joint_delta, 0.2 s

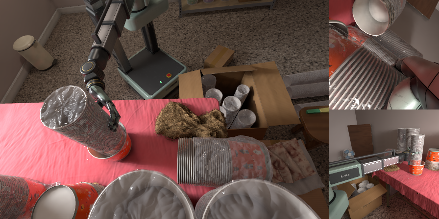R joints 50 88 123 123 -87 29 -4, 665 -610 965, 53 -85 1, 85 53 -1, 96, tips 17 -15 120, 22 116 117, 4 117 119, -12 116 116. Torso joints 488. Camera 1032 -534 1450, -43 23 -87, 66 74 -13

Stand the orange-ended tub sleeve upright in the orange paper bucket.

R500500500500502501498500t495533504i500485505m499488503r500492503
